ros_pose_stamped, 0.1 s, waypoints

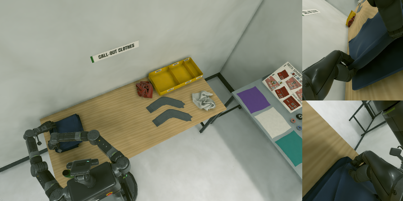R 489 221 59, 17 -24 -95, 0 97 -25, 4, tips 17 43 122, 22 62 126, 5 61 126, -13 58 122, -28 57 110. L 680 221 58, 36 -20 -91, -8 97 -24, 3, tips 18 -44 121, 24 -63 126, 4 -62 125, -13 -59 122, -28 -58 109. Base. Camera -227 -247 1736, 40 -25 -88, -46 -89 4
right_pose: {position: {x: 0.4894, y: 0.2212, z: 0.0585}, orientation: {x: -0.009, y: 0.988, z: -0.124, w: 0.087}}
right_gripper: {position: 0.0037}
right_thumb: {thumb_x: 0.0169, thumb_y: 0.0429, thumb_z: 0.1219}
right_index: {index_x: 0.0217, index_y: 0.0619, index_z: 0.1262}
right_middle: {middle_x: 0.0046, middle_y: 0.0614, middle_z: 0.1256}
right_ring: {ring_x: -0.0126, ring_y: 0.0576, ring_z: 0.1217}
right_little: {little_x: -0.0278, little_y: 0.0567, little_z: 0.1095}
left_pose: {position: {x: 0.6803, y: 0.2213, z: 0.0583}, orientation: {x: -0.060, y: 0.976, z: -0.114, w: 0.176}}
left_gripper: {position: 0.0032}
left_thumb: {thumb_x: 0.0177, thumb_y: -0.0445, thumb_z: 0.1212}
left_index: {index_x: 0.0239, index_y: -0.0633, index_z: 0.1257}
left_middle: {middle_x: 0.0041, middle_y: -0.0620, middle_z: 0.1246}
left_ring: {ring_x: -0.0131, ring_y: -0.0590, ring_z: 0.1223}
left_little: {little_x: -0.0280, little_y: -0.0581, little_z: 0.1093}
base: {forward: 0.0000, left: 0.0000, turn_left: 0.000}

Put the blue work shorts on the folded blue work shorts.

right_pose: {position: {x: 0.4889, y: 0.2303, z: 0.0532}, orientation: {x: -0.009, y: 0.989, z: -0.118, w: 0.088}}
right_gripper: {position: 0.0000}
right_thumb: {thumb_x: 0.0205, thumb_y: 0.0734, thumb_z: 0.1041}
right_index: {index_x: 0.0197, index_y: 0.0370, index_z: 0.1152}
right_middle: {middle_x: 0.0050, middle_y: 0.0512, middle_z: 0.1205}
right_ring: {ring_x: -0.0123, ring_y: 0.0530, ring_z: 0.1197}
right_little: {little_x: -0.0277, little_y: 0.0570, little_z: 0.1095}
left_pose: {position: {x: 0.6805, y: 0.2302, z: 0.0513}, orientation: {x: -0.061, y: 0.977, z: -0.108, w: 0.176}}
left_gripper: {position: 0.0000}
left_thumb: {thumb_x: 0.0201, thumb_y: -0.0721, thumb_z: 0.1046}
left_index: {index_x: 0.0200, index_y: -0.0408, index_z: 0.1166}
left_middle: {middle_x: 0.0044, middle_y: -0.0524, middle_z: 0.1203}
left_ring: {ring_x: -0.0123, ring_y: -0.0576, ring_z: 0.1221}
base: {forward: 0.0002, left: 0.0006, turn_left: 0.000}
